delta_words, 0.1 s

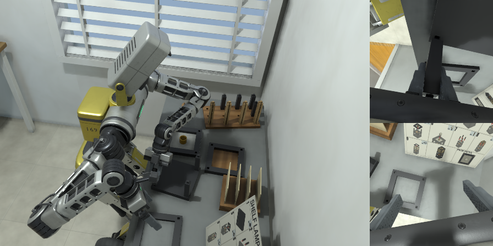R -60 912 517, 50 87 -7, 31 -25 -92, 110. L -81 1149 817, -18 83 -52, 95 0 -33, 21. Base. Camera 1245, 3 70 71, 100 -5 0

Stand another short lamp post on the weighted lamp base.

R right 0 L down 4 close 21 B500500500
